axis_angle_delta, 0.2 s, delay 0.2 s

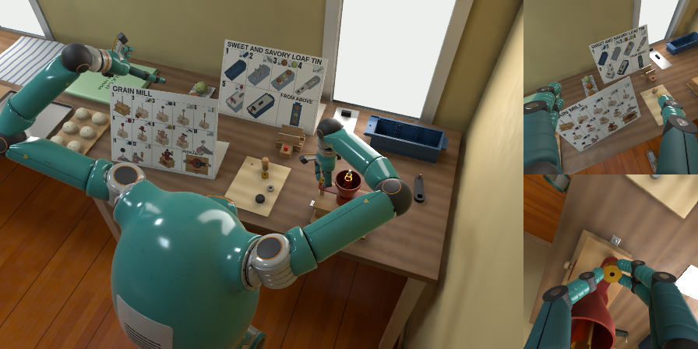R 478 -168 149, 0 2 -100, 76 65 1, 16, tips 0 -17 145, 12 16 147, -12 17 146. L 341 365 512, 79 -7 -61, -22 -96 -18, 126, tips 0 75 145, 12 -74 147, -12 -74 147. Base. Camera -409 -516 1338, 53 35 -77, 51 -86 -4

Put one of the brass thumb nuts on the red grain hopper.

right position: 0.0 0.0 -0.9; gripper: 0.1; thumb: 0.0 0.9 -0.3; index: 0.0 -0.8 -0.3; middle: 0.0 -0.7 -0.2
left position: 0.0 0.0 0.0; rotation: -0.79 -0.60 -0.11 0.1
base: 0.0 0.0 0.0
